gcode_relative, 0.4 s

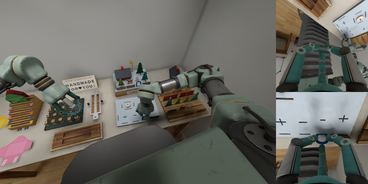R 349 -167 55, -3 -2 -100, -62 -78 3, 27, tips 0 -21 147, 18 11 147, -19 11 147. L 399 158 244, -43 -36 -83, 86 -44 -25, 14, tips 0 15 147, 13 -7 146, -13 -7 147. Base. Head -20 52. Camera 97 -25 671, 58 -21 -79, -34 -94 0

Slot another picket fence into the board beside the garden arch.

T1 G91 G1 X-6.5 Y-31.6 Z47.4 A0.2 B-0.3 C-11.7 S25.4
T2 G91 G1 X0.2 Y0.3 Z-0.1
